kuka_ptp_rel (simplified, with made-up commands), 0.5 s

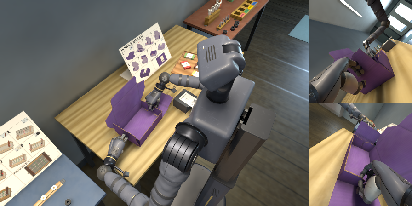R joints 10 34 -23 99 71 -71 -52, 425 -163 41, -7 11 -99, 29 95 8, 0, tips 16 37 105, 20 51 108, 7 45 62, -10 43 56, -22 42 50. L joints -2 28 -9 88 115 -68 -106, 430 136 80, 29 -70 -66, -4 68 -73, 18, tips 16 -32 123, 23 -66 125, 6 -65 125, -10 -40 65, -22 -39 59. Torso joints 787. Base. Camera -32 545 1161, 34 -53 -78, -85 -53 0

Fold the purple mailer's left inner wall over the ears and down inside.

R: PTP_REL {A1 0.13, A2 -0.03, A3 0.04, A4 -0.33, A5 0.19, A6 -0.05, A7 -0.23}
R: SET_thumb({thumb_x 1.3, thumb_y -0.1, thumb_z 0.4})
R: SET_index({index_x 1.1, index_y -0.2, index_z -1.1})
L: PTP_REL {A1 7.81, A2 2.51, A3 -13.30, A4 8.52, A5 -19.81, A6 7.14, A7 18.91}
L: GRIP(29.0)
L: SET_index({index_x 0.2, index_y -2.0, index_z -0.4})
L: SET_middle({middle_x -0.2, middle_y 2.1, middle_z -0.9})
L: SET_ring({ring_x 0.0, ring_y 0.1, ring_z 1.2})
L: SET_little({little_x -0.2, little_y 0.1, little_z 1.0})
SET_base({forward 0.0, left 0.0, turn_left 0.05})
